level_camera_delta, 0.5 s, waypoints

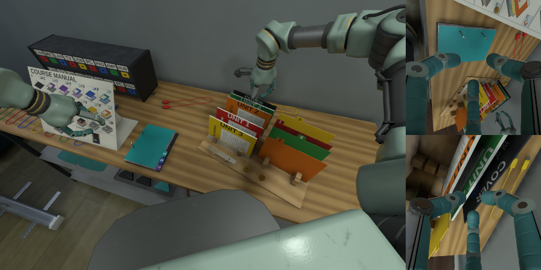R 229 450 559, 11 98 15, 57 -18 80, 24, tips 0 -20 147, 18 10 147, -17 10 146. L -365 418 373, 26 89 37, -46 -23 86, 40, tips 0 28 147, 24 -14 146, -24 -14 146. Base. Head -13 52. Camera 653, 0 79 61, 100 0 0

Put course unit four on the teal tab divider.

R505548506483500513499t500500500i500500500m501500500 L500500500500500500501i500500501m500500501 B500500500
